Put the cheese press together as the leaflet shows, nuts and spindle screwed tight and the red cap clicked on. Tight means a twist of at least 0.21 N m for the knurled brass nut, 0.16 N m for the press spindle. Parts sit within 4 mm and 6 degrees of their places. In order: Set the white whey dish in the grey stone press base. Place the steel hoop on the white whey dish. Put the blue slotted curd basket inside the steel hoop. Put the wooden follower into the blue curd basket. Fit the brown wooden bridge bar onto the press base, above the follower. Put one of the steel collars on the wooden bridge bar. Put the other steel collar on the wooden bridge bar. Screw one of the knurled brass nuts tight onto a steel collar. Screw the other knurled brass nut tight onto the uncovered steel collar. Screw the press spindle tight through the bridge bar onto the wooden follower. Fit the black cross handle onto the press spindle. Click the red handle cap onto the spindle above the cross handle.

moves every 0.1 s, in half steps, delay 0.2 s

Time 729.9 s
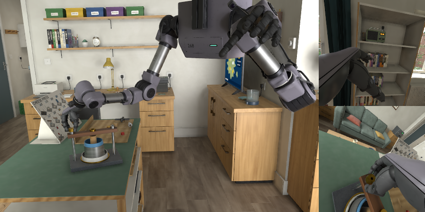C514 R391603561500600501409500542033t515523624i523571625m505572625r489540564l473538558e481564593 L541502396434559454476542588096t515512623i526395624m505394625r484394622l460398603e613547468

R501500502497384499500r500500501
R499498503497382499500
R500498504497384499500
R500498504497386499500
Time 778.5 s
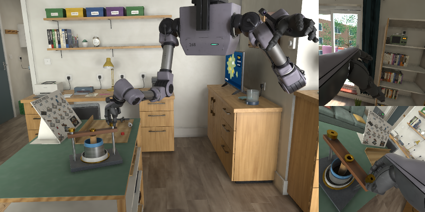C514 R437603579500600500436500577025t514528624i522567625m505568625r488543555l472540551e505567622 L593502454448559438455542579096t515512623i526395624m505394625r484394622l460398603e644548542

R506502504502390499500t500495499i500504500m500505500r500499503l500499502
R502500504500386500500t500494500m500503500r500497506l500499504
R501498502498384501500t500496500i500501500m500501500r500497507l500499504
R501498502498384501500t500499501m500499500r500499506l500499505
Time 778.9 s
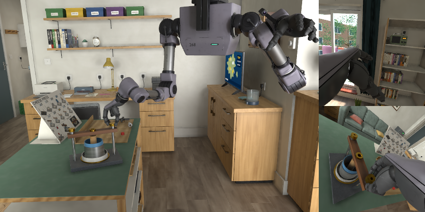C514 R438603579501600501406500535030t514526624i523570625m505571625r488543556l472540552e511571633 L593502454448559438455542579096t515512623i526395624m505394625r484394622l460398603e644548542

R504500503498382501500r500500504
R501500502497384499500t501501500m500499500l500499503
R499498503497384499500r500500502
R499496503497384499500
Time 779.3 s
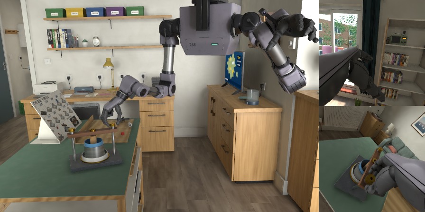C514 R438603580500600501410500456034t514522624i523571625m505572625r489540564l473539558e508571654 L593502454448559438455542579096t515512623i526395624m505394625r484394622l460398603e644547542

R501498502499384498500
R499498503498384496500
R496498502498384496500
R496498502498382496500
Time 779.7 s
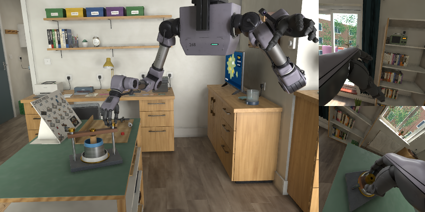C514 R438603580499600501470501405033t515523624i523571625m505571625r489540566l473538559e486563673 L593502454448559438455542579096t515512623i526395624m505394625r484394622l460398603e644548542

R497498499498384496500
R497498499498384496500i500499500m500498500
R497496499501382497500t500504500i500496500m500495500
R499496498501390497500t500507500i500496500m500499500
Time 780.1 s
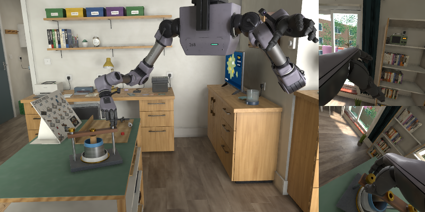C514 R438603581499600500548501412033t515523624i523571625m505571625r489540566l473538559e468555668 L593502454448559438455542579096t515512623i526395624m505394625r484394622l460398603e644548542

R500498500501424497500t500501500i500499500m500498499
R500498500501462497500t501509498i500495499m500494498r500500498l500500499
Rt502521493i499489497m500488496r500500497l500500497
R500500500502508499500t503529488i499485495m500484494r500500497
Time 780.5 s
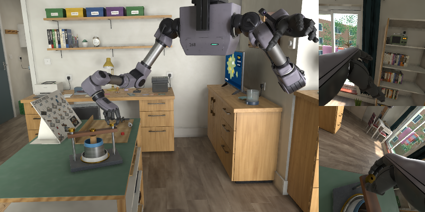C514 R437603580500600499594500465027t515527624i522569625m505570625r489540566l473538559e465556647 L593502454448559438454542578096t515512623i526395624m505394625r484394622l460398603e644548542

R500500500501548502500t502520493i499490497m500489496r500500497l500500498
R501500502501590502500i499489498m500487496r500500497l500500498
R503500501500612500500t502521493i499488497m500486495r500500497l500500498
R503500501498618501500t502524491i499486496m500485494r500500497l500500498
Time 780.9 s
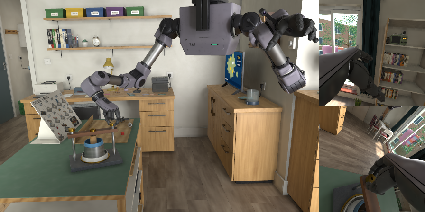C514 R437603581500600500590500457021t516531623i522566625m505567625r489540563l473538556e465556649 L593502454448559438455542579096t515512623i526395624m505394625r484394622l460398603e644548542

R502500499498618501500t503528489i499484495m500483493r500501497l500501498
R502500499498618501500t503529488m500483493r500501497l500501498
R502500499498616501500l500501498
R501500497499618503500r500501498
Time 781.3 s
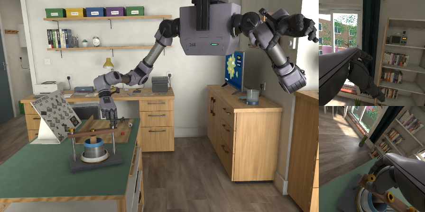C514 R438603581500600501523501403021t515530623i522566625m505567625r488541558l473539553e473556674 L593502454448559438455542579096t515512623i526395624m505394625r484394622l460398603e644547542

R499500498499618503500
R499500498499620503500r500501499l500501499
R499500498502616504500
R499500498504618503500
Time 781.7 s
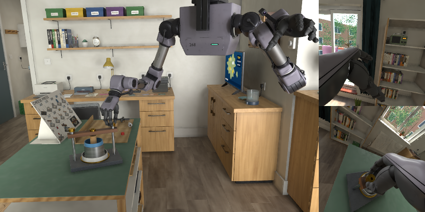C514 R438603580501600500452500412021t515530623i522566625m505567625r488542556l472539552e490565671 L593502454448559438455542579096t515512623i526395624m505394625r484394622l460398603e644548542

R497500499503620501500
R497500499503620501500
R497500499503618501500
R497500499503618501500
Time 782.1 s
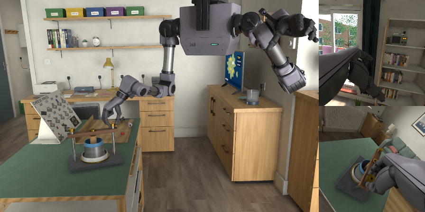C514 R438603579501600499403500475021t516530623i522566625m505566625r488543555l472540551e510572650 L593502454448559438455542578096t515512623i526395624m505394625r484394622l460398603e644548542

R496500502503618501500
R496500502503608501500
R498498501503572501500
hold
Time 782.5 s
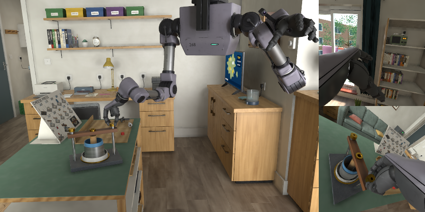C514 R438603579500600499416501555020t516530624i522565625m505566625r488543555l472540551e509569629 L593502454448559438455542578096t515512623i526395624m505394625r484394622l460398603e644548542

R499500503500506500500
hold
hold
R501500502500496500500t502523491i499489496m500488495
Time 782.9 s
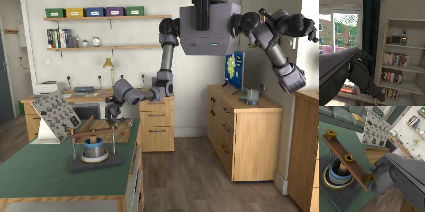C514 R437603579500600500438500579021t515530624i522565625m505566625r488543555l472540551e504567622 L593502454448559438455542578096t515512623i526395624m505394625r484394622l460398603e644548542

R501500502500494500500t501508498i500496499m500496499
R501500502500494500500t500499500i500501500m500501500
R501500502500486500500
R501500502499450498500t499500500i500501500m500501500
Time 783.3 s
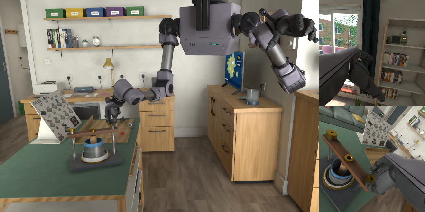C514 R437603579500600500437500578022t516529624i522566625m505567625r488543555l472540551e505567622 L593502454448559438455542579096t515512623i526395624m505394625r484394622l460398603e644548542

R503500501499412498500i500501500m500501500
R504502503500390500500t500498500i500503500m500503500
R503500501500384500500t500497500i500504500
R501500502498384501500
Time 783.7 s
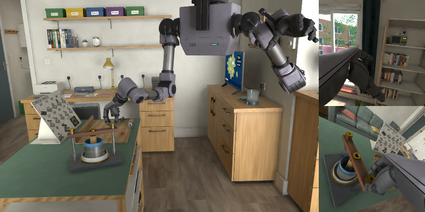C514 R438603579501600500411501546026t515527624i522568625m505569625r488543555l472540551e509569628 L593502454448559438455542579096t515512623i526395624m505394625r484394622l460398603e644548542

R501498502498382501500t500497500i500501500r500498505l500498504
R502498504498386501500r500499505l500499504
R501498502498384501500r500500506l500499505
R499498503497384499500r500499505l500499505
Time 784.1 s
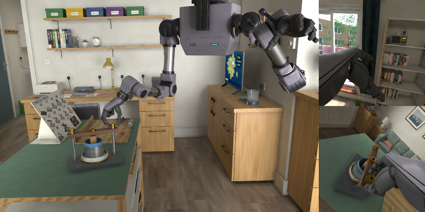C514 R438603580500600501409501459033t515523624i523571625m505571625r488541559l473539554e508572653 L593502454448559438455542579096t515512623i526395624m505394625r484394622l460398603e644547542

R499498503497384499500r500499505
R499496503496382497500r500499503
R500498500498384496500l500500501
R498498501498386496500
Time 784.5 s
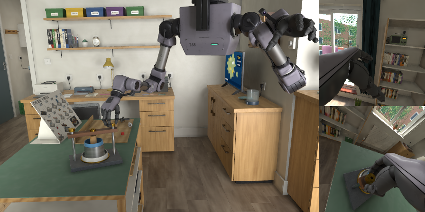C514 R438603580499600501458501409033t515523624i523571625m505571625r489540565l473538559e493566669 L593502454448559438455542579096t515512623i526395624m505394625r484394622l460398603e644547542

R498496501498384496500
R496496502498384496500
R497496499498384496500t500501500i500499500
R496496497498382496500t500504500i500495500
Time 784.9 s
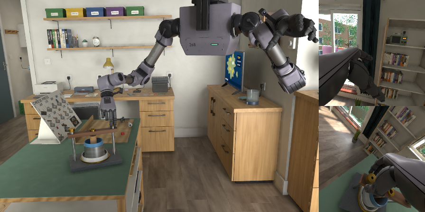C514 R438603581499600501545501410033t515523624i523571625m505571625r489540566l473538559e468555669 L593502454448559438455542579096t515512623i526395624m505394625r484394622l460398603e644548542

R498496496498392496500t500507500
R499498498501426497500t500503500i500501500
R500498500502464499500t500503500i500501500
Rt500503499i500496499m500497499
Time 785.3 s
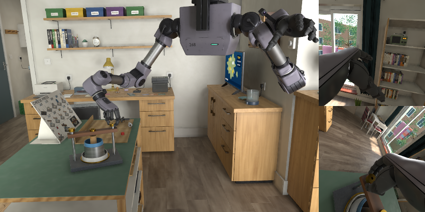C514 R437603580500600499592500461027t515528624i522569625m505571625r489540566l473538559e465556648 L593502454448559438454542578096t515512623i526395624m505394625r484394622l460398603e644548542

R502500499500506500500t501516495i499489497m500491497r500500498l500500498
R500500500500546500500t503527489i499484495m500486495r500500497
R500500500500586500500t503531487i499484495m500485495r500500497l500500497
R502500499500608500500i499483495r500500497
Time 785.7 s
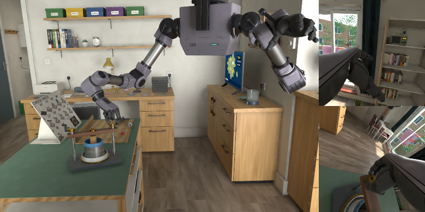C514 R437603581500600500592500461022t515530623i522566625m505569624r489540564l473538558e465556647 L593502454448559438455542579096t515512623i526395624m505394625r484394622l460398603e644548542

R502500499498612501500r500500497l500500498
R501500497498612501500r500500497l500500498
R501500497498610501500m500485494r500501497l500500498
R501500497499610503500
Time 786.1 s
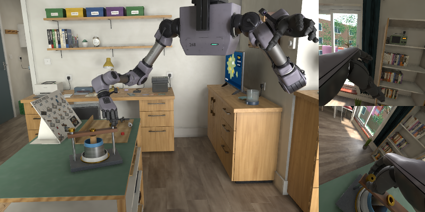C514 R438603581501600501533501406021t515532623i522566625m505569625r489540560l473538555e469555671 L593502454448559438455542579096t515512623i526395624m505394625r484394622l460398603e644547542

R498500496499610503500t504529487r500501498l500501498
R498500496499612503500
R498500496500610504500
R496500497502612504500t504530487m500486495r500501499l500501499
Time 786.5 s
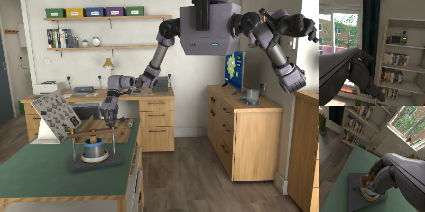C514 R439603580501600500466500406020t515531623i522566625m505568624r488541557l473538553e483561674 L593502454448559438455542579096t515512623i526395624m505394625r484394622l460398603e644548542

R496500497502612504500
R496498500504614503500
R496498500503608501500
R496498500503590501500
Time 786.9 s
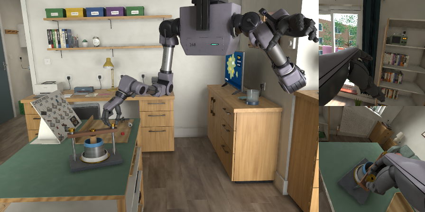C514 R439603579501600499410500457021t514531623i522566625m505568625r488542556l472539552e506571658 L593502454448559438455542578096t515512623i526395624m505394625r484394622l460398603e644548542

R495498503504574503500
R496500506504562503500t509530487i499486495m500485494l500501499
R498500510504556500500
R498498510504540500500
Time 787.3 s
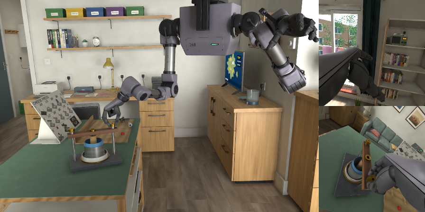C514 R438603578500600499402500520019t513531623i522562624m505569625r488542556l472540551e513571637 L593502453448559438455542578096t515512623i526395624m505394625r484394622l460398603e644548542

hold
Ri499489497
Rt502525489i499491497m500483493
Rt501519492i499493497m500487495
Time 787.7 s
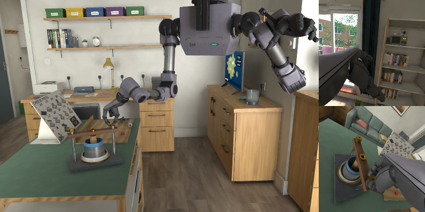C514 R437603578499600499407500536014t519535622i522561624m505569625r488542556l472540551e511570632 L593502453448559438455542578096t515512623i526395624m505394625r484394622l460398603e644548542

Rt500507498i500498499m500496499
Rt500499500i500501500m500501500
hold
Rm500501500
Rt499501500i500500499m500501500
Rt498499499i500501499m500503500
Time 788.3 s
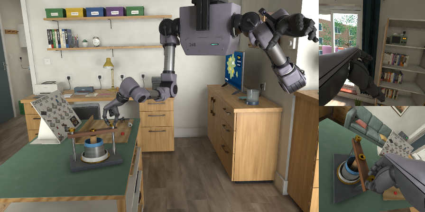C514 R437603579499600500407499537020t520531623i522564625m505570625r488542556l472540551e511570633 L593502454448559438455542579096t515512623i526395624m505394625r484394622l460398603e644548542

Rt497494500i500505500m500504500r500499503l500499502
Rt495491500i501507501r500499505l501498505
Rt495491501i501507501m500501500r500499505l501497506
Rt497495501i500503501m500499500r500499505l500499505
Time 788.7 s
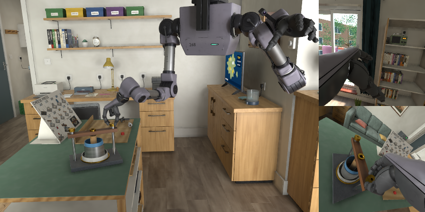C514 R438603579499600500407499537029t518527623i522568624m505574625r488542558l472540552e511570633 L593502454448559438455542579096t515512623i526395624m505394625r484394622l460398603e644548542

Rt500499501m500498500r500499505l500500504
Ri500499500m500498500
hold
Rt500501500
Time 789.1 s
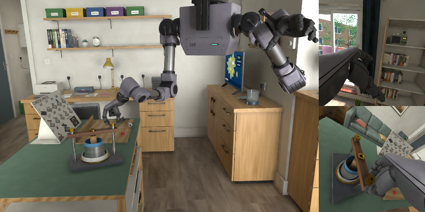C514 R438603579500600501407499537037t515521624i523572625m505573625r489540565l473538559e511570633 L593502454448559438455542579096t515512623i526395624m505394625r484394622l460398603e644548542

hold
hold
hold
R501500497
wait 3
R502484513502498504500
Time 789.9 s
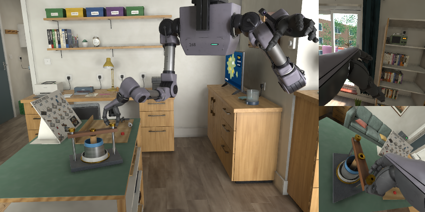C514 R438603579500600501407499537035t515522624i523572625m505572625r489540566l473538559e511570632 L593502454448559438455542579096t515512623i526395624m505394625r484394622l460398603e644548542

R505470529504494509500t500498500i500502500m500502500
R510482562509488518500
R514506593513484522500
R518524614515482522500
R514526615515482517500
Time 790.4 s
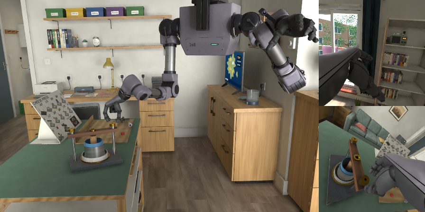C514 R438599585493600503406492533038t515520625i523573625m505573625r489540566l473538559e515571638 L593502454448559438455542579096t515512623i526395624m505394625r484394622l460398603e644548542

R513528614517484512500
R513530614518484509500
R513530609516484505500
R514530611519484502500
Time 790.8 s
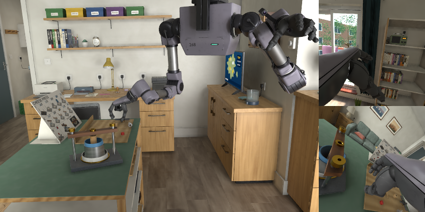C514 R441604608480597512404478519039t515520625i523574625m505574625r489540566l473538559e523570663 L593502454448559438455542579096t515512623i526395624m505394625r484394622l460398603e644547542

R513530612521484501500
R512530610520486499500
R512530610521486498500
R511530608521486498500
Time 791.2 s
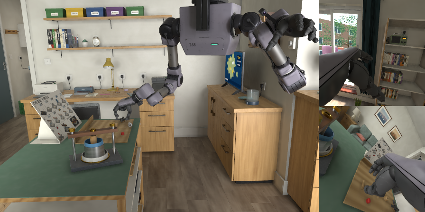C514 R443610631475594522404474505039t515520625i523574625m505574625r489540566l473538559e524562688 L593502454448559438455542579096t515512623i526395624m505394625r484394622l460398603e644547542

R513532612524486495500
R512532610525486492500
R511532608527488491500
R511534608530490488500
